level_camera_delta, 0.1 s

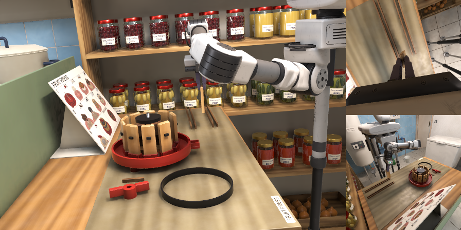R 90 257 1282, 3 97 26, 100 0 -9, 9. Base. Camera 432, -2 27 96, 100 8 0

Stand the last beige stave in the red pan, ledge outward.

R490497446499504499491 B500500500
